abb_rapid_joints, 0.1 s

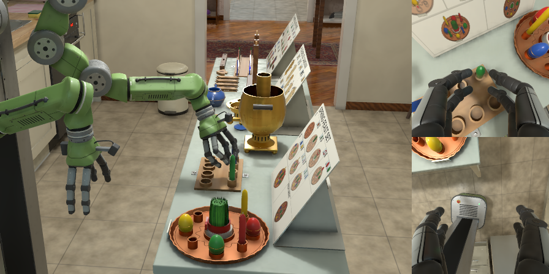R joints -7 -60 71 99 131 138 -142, 312 -157 202, 4 6 -100, 14 -99 -5, 126, tips 18 -74 147, 18 74 147, -18 74 147, -18 -74 147. L joints 30 -27 64 49 48 -79 58, 517 336 94, 50 -17 -85, -31 -95 1, 29, tips 18 23 147, 18 -22 147, -18 -22 147, -18 22 146. Torso joints 775. Base. Camera 950 -1197 869, -29 87 -40, 95 31 0
T_ROB_R: MoveAbsJ [-6.7,-59.8,71.4,99.0,130.7,137.8,-142.5], vmax, fine, tool0;
T_ROB_R: g_MoveTo 126.1;
T_ROB_R: Set_thumb [18.4,-73.8,146.7];
T_ROB_R: Set_index [18.4,73.7,146.7];
T_ROB_R: Set_middle [-18.4,73.7,146.7];
T_ROB_R: Set_ring [-18.4,-73.7,146.7];
T_ROB_L: MoveAbsJ [30.2,-26.6,64.4,49.2,48.1,-79.1,58.5], vmax, fine, tool0;
T_ROB_L: g_MoveTo 29.2;
T_ROB_L: Set_thumb [18.2,22.8,146.7];
T_ROB_L: Set_index [18.4,-22.5,146.6];
T_ROB_L: Set_middle [-18.4,-21.9,146.7];
T_ROB_L: Set_ring [-18.4,22.4,146.3];
Set_torso [775.0];
Set_base [0.0,0.0,0.0];

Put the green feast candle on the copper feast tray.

T_ROB_R: Set_index [18.4,73.6,146.7];
T_ROB_R: Set_middle [-18.4,73.6,146.7];
T_ROB_L: MoveAbsJ [29.6,-25.0,62.1,48.0,47.1,-76.3,57.1], vmax, fine, tool0;
T_ROB_L: g_MoveTo 29.4;
T_ROB_L: Set_index [18.4,-22.8,146.7];
T_ROB_L: Set_middle [-18.4,-22.2,146.8];
T_ROB_L: Set_ring [-18.4,22.3,146.3];
Set_base [0.1,0.0,0.0];
